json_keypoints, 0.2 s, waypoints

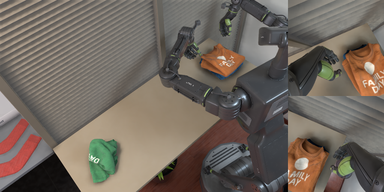R 573 -246 130, -58 24 -78, 81 15 -56, 26, tips 15 27 124, 21 67 125, 4 68 125, -13 68 121, -28 69 109. L 530 9 135, -45 -43 -78, -83 -13 55, 26, tips 15 -27 124, 21 -67 125, 4 -67 125, -12 -68 121, -28 -69 109. Base. Camera -395 748 1290, 57 -22 -79, -49 -87 -12
{"right": {"points": [642.7, -274.8, 223.5, 554.4, -249.5, 143.0, 591.5, -242.8, 117.3], "thumb": [14.7, 26.9, 124.0], "index": [21.1, 67.1, 125.1], "middle": [3.6, 67.9, 125.3], "ring": [-12.6, 67.6, 121.3], "little": [-27.8, 69.4, 109.0]}, "left": {"points": [584.0, 60.0, 228.9, 511.3, 5.6, 147.2, 548.9, 11.7, 122.3], "thumb": [14.6, -26.5, 124.1], "index": [21.4, -67.0, 125.0], "middle": [4.1, -67.2, 125.2], "ring": [-12.4, -67.8, 121.2], "little": [-27.6, -69.5, 109.2]}, "base": [0.0, 0.0, 0.000]}

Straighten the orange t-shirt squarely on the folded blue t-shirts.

{"right": {"points": [643.2, -275.0, 223.0, 553.7, -249.7, 143.5, 592.0, -242.7, 116.8], "thumb": [14.9, 26.2, 124.0], "index": [21.0, 65.7, 125.1], "middle": [3.7, 67.8, 125.3], "ring": [-12.6, 67.2, 121.3], "little": [-27.8, 68.1, 109.0]}, "left": {"points": [580.0, 61.3, 228.2, 509.1, 7.7, 144.6, 546.9, 12.2, 121.5], "thumb": [14.8, -27.0, 124.1], "middle": [4.2, -66.4, 125.2], "ring": [-12.4, -66.9, 121.2], "little": [-27.6, -69.7, 109.2]}, "base": [-0.3, 0.6, 0.000]}
